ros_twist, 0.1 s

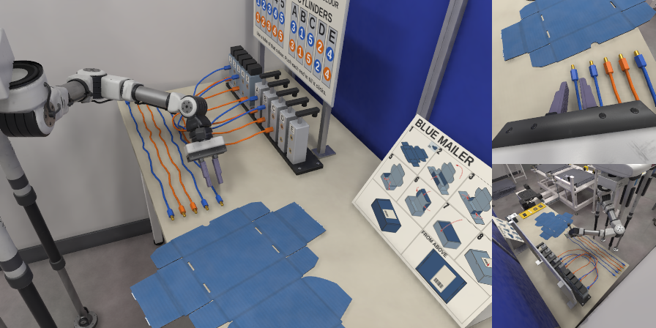R 664 -85 45, 5 -70 -72, -100 -7 0, 22. Base. Camera 447 -968 847, 26 73 -63, 94 -33 0

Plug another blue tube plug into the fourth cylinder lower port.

twist: {linear: {x: -0.003, y: -0.004, z: -0.005}, angular: {x: -0.02, y: 0.00, z: -0.03}}
gripper: {position: 0.022}
cmd_vel: {linear: {x: 0.000, y: 0.000}, angular: {z: 0.00}}
